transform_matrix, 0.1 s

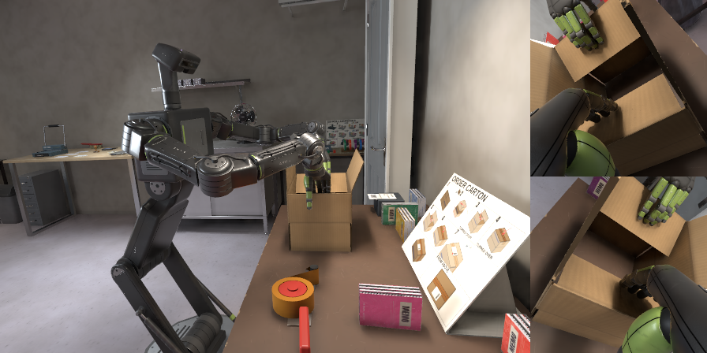R 528 0 188, 0 -6 -100, 2 100 -6, 96, tips 15 -12 123, 21 106 124, 4 108 125, -12 107 121, -28 104 102. L 490 293 192, -1 6 -100, -29 96 6, 96, tips 15 12 123, 21 -107 124, 4 -108 125, -12 -107 122, -28 -105 102. Base. Camera 721 -1008 528, -33 92 -23, 95 32 -7
right matrix: -1.000 0.018 0.000 0.528 0.018 0.998 -0.063 0.000 -0.002 -0.063 -0.998 0.188; gripper: 0.096; thumb: 0.015 -0.012 0.123; index: 0.021 0.106 0.124; middle: 0.004 0.108 0.125; ring: -0.012 0.107 0.121; little: -0.028 0.104 0.102
left matrix: -0.958 -0.287 -0.014 0.490 -0.288 0.956 0.056 0.293 -0.003 0.058 -0.998 0.192; gripper: 0.096; thumb: 0.015 0.012 0.123; index: 0.021 -0.107 0.124; middle: 0.004 -0.108 0.125; ring: -0.012 -0.107 0.122; little: -0.028 -0.105 0.102
base: 0.000 0.000 0.000

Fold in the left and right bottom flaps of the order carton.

right matrix: -0.999 -0.048 0.008 0.534 -0.049 0.978 -0.202 -0.023 0.002 -0.202 -0.979 0.170; index: 0.022 0.106 0.124; middle: 0.005 0.106 0.126; ring: -0.012 0.106 0.122; little: -0.029 0.105 0.102
left matrix: -0.975 -0.219 -0.043 0.490 -0.223 0.955 0.195 0.317 -0.001 0.199 -0.980 0.175; thumb: 0.016 0.012 0.123; index: 0.021 -0.106 0.124; middle: 0.004 -0.106 0.126; ring: -0.012 -0.106 0.122; little: -0.028 -0.104 0.102
